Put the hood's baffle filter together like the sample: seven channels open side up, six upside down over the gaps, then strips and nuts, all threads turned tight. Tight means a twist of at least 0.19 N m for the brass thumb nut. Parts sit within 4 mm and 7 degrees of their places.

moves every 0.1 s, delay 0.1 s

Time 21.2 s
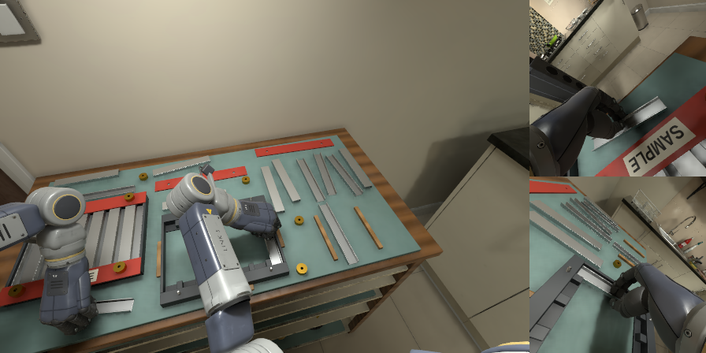C547 R501642336512599502597488521007t514536624i524559625m506558625r490541558l478541552e497610258 L410644291500600500492500600000t515460624i524446625m506446625r490460565l479461559e376563259

R501499500l501500501 Lr500500497
R501495500l500500502 Li499506498r500500497l501499497
R502489500t500499500e494493499 Lr500500497
R504481501r500500502l501498503e489487498
R507477504500500501500l501499504e488484501 L501500499r500499497l500500498
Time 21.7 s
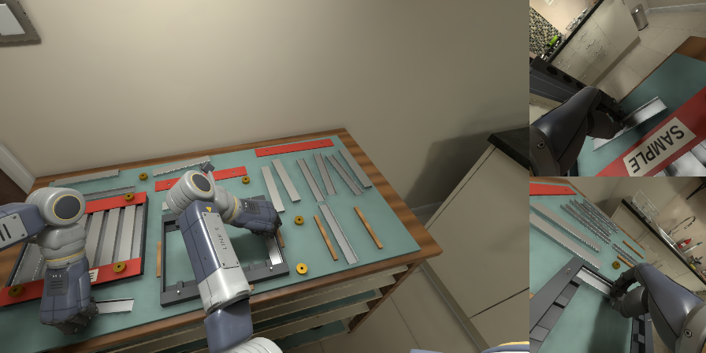C547 R501640337512599502597488521008t514536624i524559626m506559625r490541560l478541554e496609258 L409644291500600500492500600000t515460624i524447625m507447625r490460561l479460555e376563259

R515481512500499501500t501499500r500500502l501499504e493489508 L501496499
R524488521500499501500r500500502e500494515 L501490500
R534494529500499502500r500500502l500500502e504497523 L502479501500498500500r499499498l500499498
R541498535500498503500r500500502e507497528 L505472502500496500500
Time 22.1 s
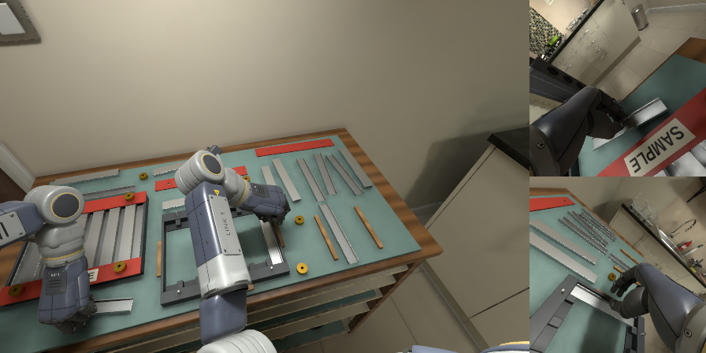C547 R507632342511599502597489522009t515535624i524559626m506559625r490541563l479539558e493604261 L410642291500600500491500600000t515460624i524447625m506447625r490459558l479460553e376562258

R545500538500497502500r500500502l500500501e510497532 L509475505500490500500
R546499539500498502500e512494535 L514481509500483500500r500499499l500499499
R545499540500498502500r500499501e516494538 L520489515500476500500
R545500540500498502500r500499501e520494539 L524496519500471500500
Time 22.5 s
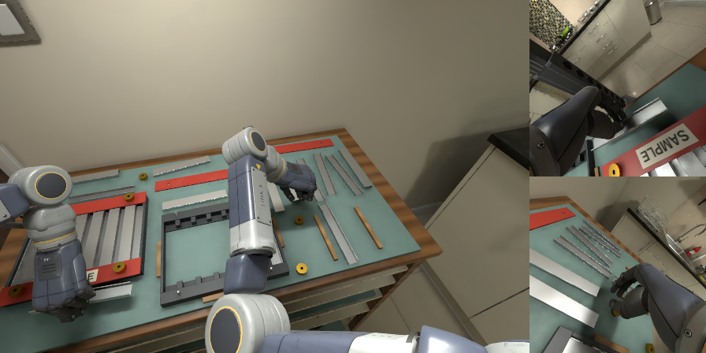C547 R525632359507600501596493525009t515534624i524559626m506559625r490541565l478539559e497602274 L413632293500600500476500597000t515460624i524447625m506447625r490458556l478459551e376558258

R546500540500497503500 L526499520499467500500e501508505
R546499540500497503500 L527499521500466500500e501508504
R546499539500498502500 L528499521500466500500e499508501
R544500538501498502500 L528500521500465500500e500507500
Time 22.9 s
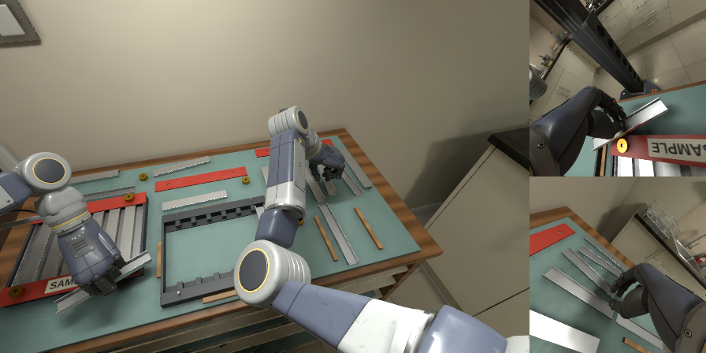C547 R545632376503600500596497529009t515534624i524559626m506559625r490540566l479539560e506598291 L424631302500600500434500575000t515460624i524447625m507447625r490458556l478458551e376561260

R539502534501498502500 L527500521501465500500e499503498
R532504528500498502500 L527499521501466500500
R522507518 L527499520501466500500
R513508510 L527499520500466500500e500498500
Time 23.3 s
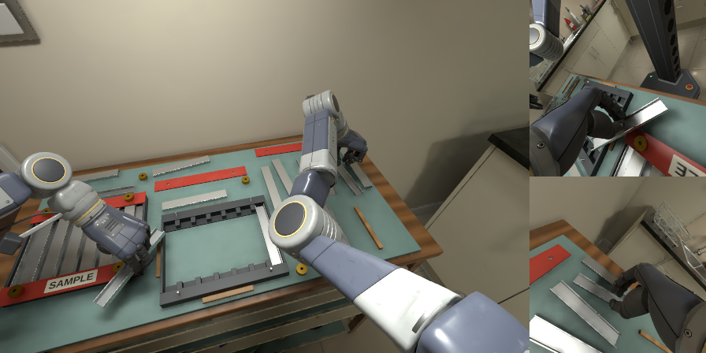C547 R562633391500600499595500531010t515534624i524559626m506559625r490540566l479539560e520591306 L436631312500600499405500532000t515460624i524447625m507447625r490458556l478458551e376562259

R505505504 L524499518500469500500e501492503
L520500515501474501500
R501500499 L515505510501482501500
L510509505501489500500
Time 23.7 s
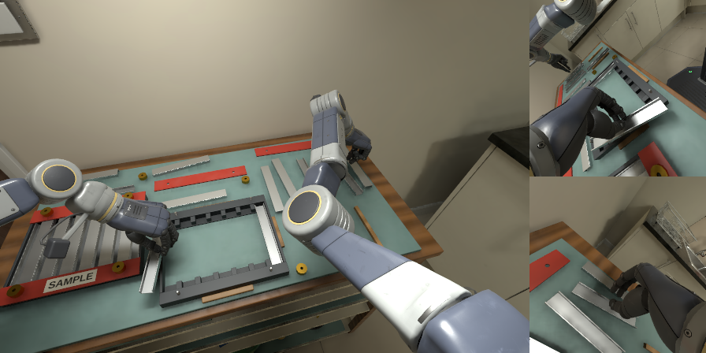C547 R565634394500600499595500532010t515534624i524559626m506559625r490540566l479539560e524590308 L446630320500600499401500486000t515460624i524447625m506447625r490458556l478458551e376559259

L505511502501494500500
L501511500
L501506499
hold
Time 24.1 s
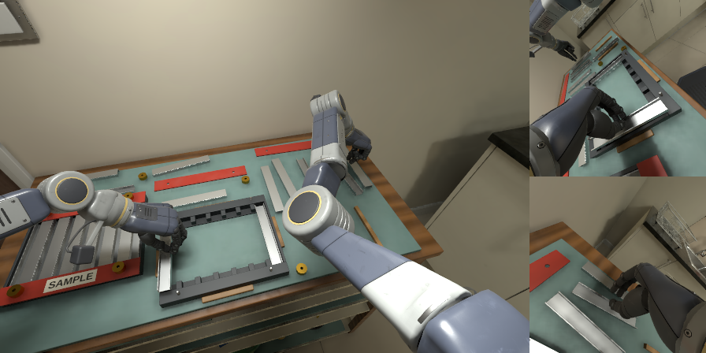C547 R565635394500600500595500532010t515534624i524559626m506559625r490540566l479539560e524590308 L449635322500600500403500475000t515460624i524447625m507447625r490458556l478458551e377561261

Li499504499r500499500
hold
hold
hold
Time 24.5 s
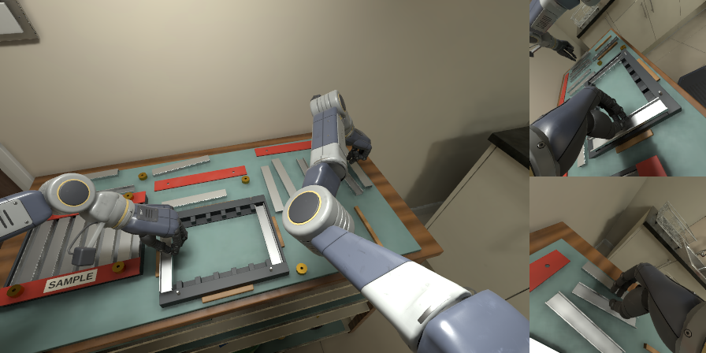C547 R565635394500600500595500532010t515534624i524559626m506559625r490540566l479539560e524590308 L449636322500600500403500476000t515460624i524447626m506447625r490457556l478458551e377561261

R501504498 L500503502499500499500
R501510498501499501500 L501505504498499498500
R501514498 L501504503
R501514498500500500500 L501502501
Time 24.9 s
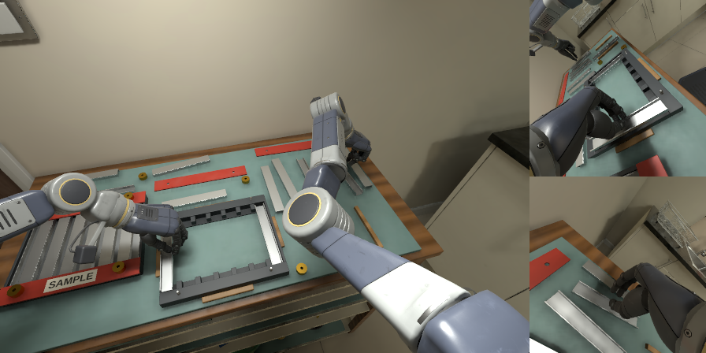C547 R565637394500600500595500532010t515534624i524559626m506559625r490540566l479539560e524591308 L449637323502600499403501475000t515460624i524447626m506447625r490457556l478458551e377563262

R501511498 L501502500500500500500
R501508499 L501503499e501500503
R501506499 L501506498
R501504499 L501507499
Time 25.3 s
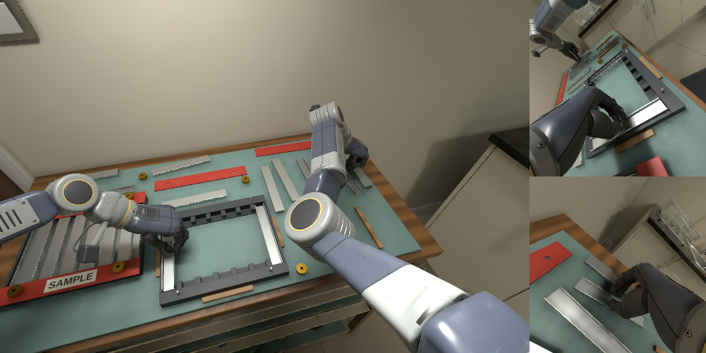C547 R565642394500600500595500532009t515534624i524559626m506559625r490540566l479539560e525593307 L449639323502600498403501475000t515460624i524447626m506447625r490457556l478458551e377564262

L501507499
L501506499
L501504500
Rm500502501
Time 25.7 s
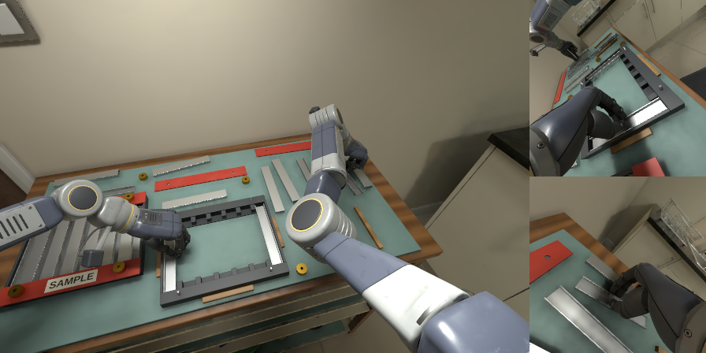C547 R566643394500600500595500532009t515535624i524559626m506558625r490540566l479539560e525594307 L449642323502600498403502475000t515460624i524447626m506447625r490457556l478458551e377566263

hold
Rm501502501
Rt500503500i500495500m501498501 Lt501492497m499504498
Rt500504500m500496501 Lt500497499i500501499m500501499
Rt500504500i500494499m500495500 L501499499t500501500i500499500m500499500
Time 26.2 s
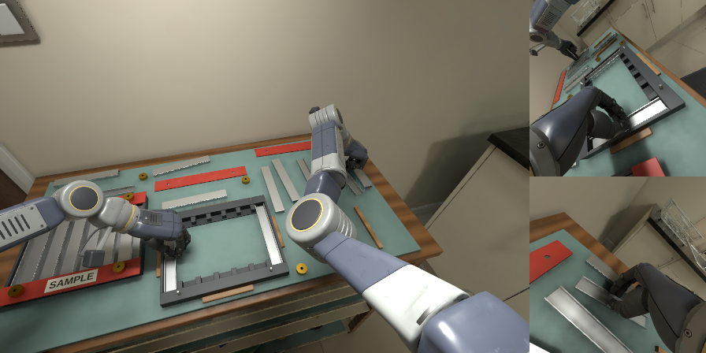C547 R566643394500600500595500532006t515536624i524557626m507557625r490540566l479539560e525594307 L449642324502600498403501475000t515460624i524447626m506447625r490457556l478458551e378566263

Rt500504500i500495500m500494500 Lt500502500i500498500m500498500
Rt500504500i500497500m500499500 Lt500503500i500497500m500497500
Rt500503500i499500499 Lt500504500i500496500m500496500
Rt500504498i499497498m499496498 Lt500503500i500495500r500501501l500500501
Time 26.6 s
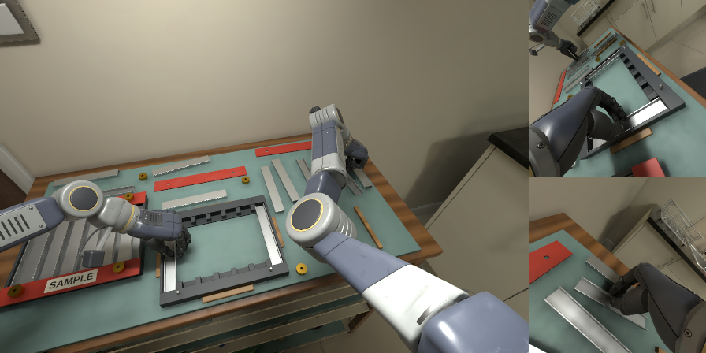C547 R566643394500600500595500532000t515539625i524553626m507554626r490540566l479539560e525594307 L449642324502600498403501475004t515463624i524444625m506444625r490457556l478458551e377566263

Rt500507497i498494498m499493497r500501498l500500498 Lt500501500i500497500m500498500r500502503l500502504
Rt501510496i498492498m499492496r500500497l501500497 Lr500503504l500501503
Rr500500497 L501495499
Ri499494498m500494497r500500497l501501497 L500489499r500500502l501500502
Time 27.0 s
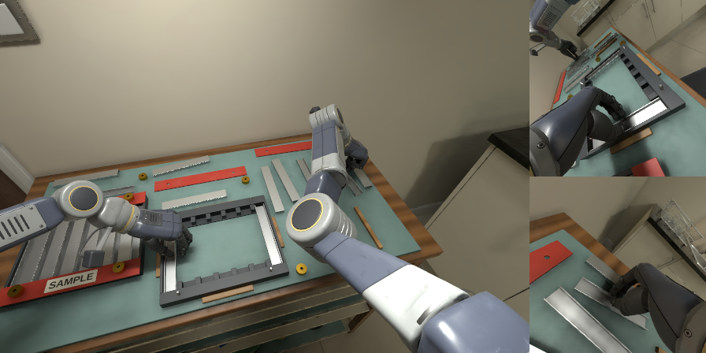C547 R566643394500600500595500532000t515540624i523552626m506552625r490540564l479539557e525594307 L449642323502600498403501475009t515465624i524441625m506441625r490460559l478459554e377566263

Rr500500497 L498481501500498500500t500501500r500500502e499487499
R500500498r500500497l500500498 L494476504500496500500r500501503l500500502
R500496498r500500497l500500498 L486479510500491500500r500500502l500500502
R499490498 L477487516500484500500r500500502
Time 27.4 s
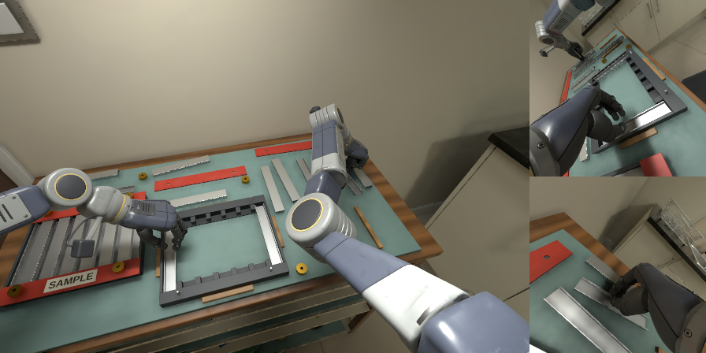C547 R566643394500600500595500532000t515540624i524552626m507552625r490540560l479540554e525594307 L446634325502600498405501470010t515465624i524441625m506441625r490460562l478459556e377561261

R499478498500498500500r500501497l500501498 L467494523500477501500r500500502l500500502e498490492
R497471496500495500500 L460498529500473501500r500500502e499488495
R492473491500489500500 L456499531501470501500r500500502e500490497
R486481485500482500500r499501499l500501499 L455500532501469501500l501501502e502488502
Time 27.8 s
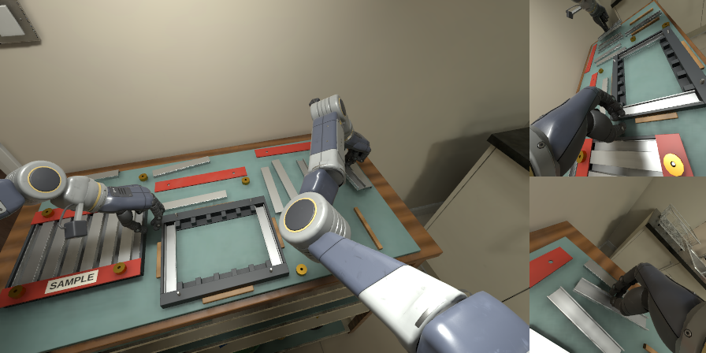C547 R564635393500600500593500538000t515539624i524552626m507552625r491541557l479541552e522592306 L431632337502600499421501438010t515466624i524441625m506441625r490460565l478459558e376557257

R479489479500474500500 L455499533500469501500e504485508
R474495475500468500500 L455499533500469501500l501501500e506483513
R472499473500464500500t500511496r500502499 L455499532500469501500l500501500e509481519
R472499472500462500500 L455499533500469502500e510486521
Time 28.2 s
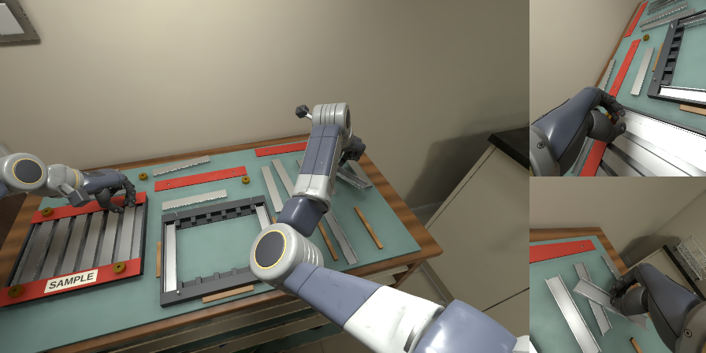C547 R554630384500600500569500572000t515539624i524552626m507552625r490542556l478542551e511598295 L411632352502600499458500409010t515466624i524441625m506441625r490460566l479461559e377551259

R471499471500462500500 L456499533500469502500e510494523
R470500471499462500500 L457500532500470501500e510500524
R470500471499461500500 L462501528500474501500
R470500471500461500500 L470504522500478502500
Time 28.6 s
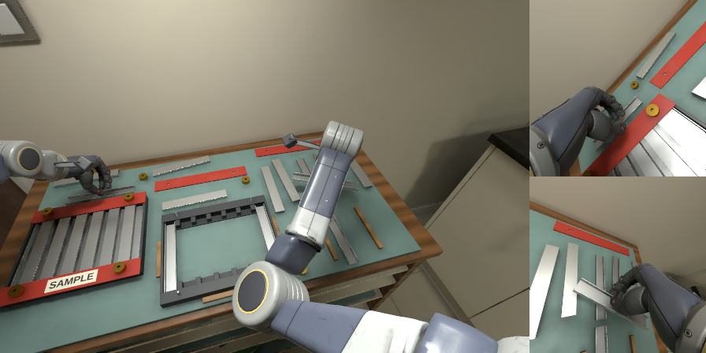C547 R540630372500600500519500598000t515539624i524552626m507552625r490543556l478542551e504605283 L391632366502600500503500400010t515466624i524441625m506441625r490460566l479461560e381547268

R470500471500461500500e501509489 L480507515500485502500
R470500471499462500500e501506494 L489508509500491501500e505510513
R469499471499462501500e502505497 L495506503
R469500471499461501500e504504499 L499502500
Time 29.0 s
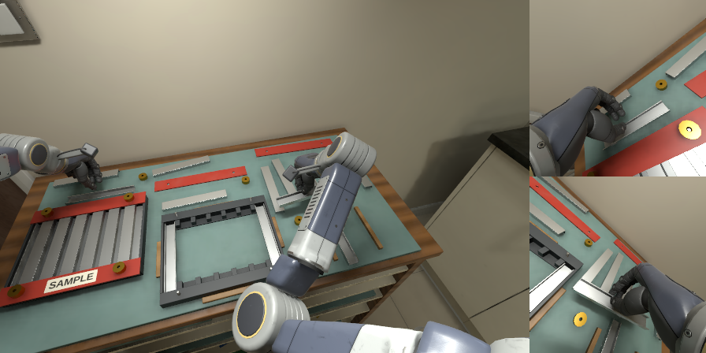C547 R526630360501600501462500592000t515539624i524552626m507552625r490543556l478542551e504610277 L383635373501600499523499403010t515466624i524441625m506441625r490460566l479461560e385548276

R470500471499461500500e504503500
R470500471499461500500e503502501
R470500471498461500500e502501502
R471500473498463500500e502501502
